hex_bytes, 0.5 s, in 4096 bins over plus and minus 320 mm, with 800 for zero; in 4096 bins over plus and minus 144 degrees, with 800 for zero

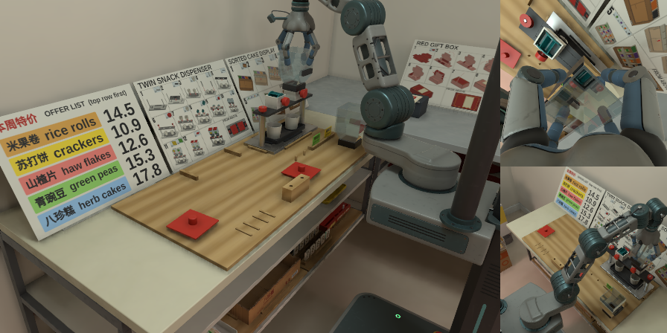R 169 315 1466, -1 100 0, 62 0 79, 87, tips 0 -52 157, 53 0 157, 0 53 157, -53 0 157. Base. Camera 607, 1 45 89, 100 -2 0

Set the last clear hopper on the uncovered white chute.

80080080080080080065C8007E17FF81F8007FF80081F8007E18007FF800800800
